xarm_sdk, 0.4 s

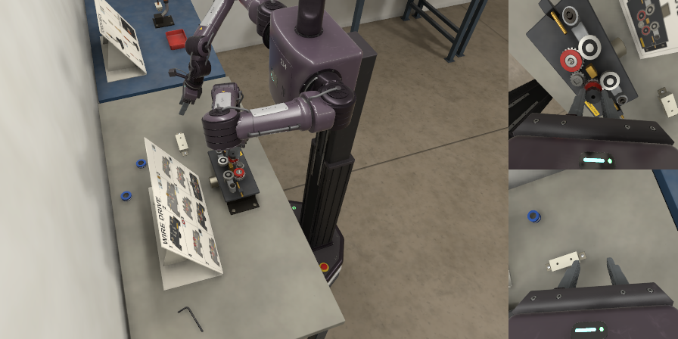R 402 -354 120, 43 -11 -90, -25 -97 0, 51. L 284 -51 112, 0 -1 -100, 77 -63 0, 28. Base. Camera 538 904 1224, -21 -60 -77, -94 34 0
right.set_servo_cartesian([402.4, -353.9, 120.2, -180.0, -26.1, -14.6])
right.set_gripper_position(390)
left.set_servo_cartesian([284.0, -51.3, 111.7, 179.9, 0.5, 50.7])
left.set_gripper_position(218)
base.move(0.0, 0.0, 0.0)

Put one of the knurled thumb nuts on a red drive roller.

right.set_servo_cartesian([402.5, -354.4, 120.0, -179.9, -26.1, -14.6])
left.set_servo_cartesian([283.3, -52.2, 110.1, 179.7, 0.1, -0.7])
left.set_gripper_position(0)
base.move(0.1, 0.0, 0.0)
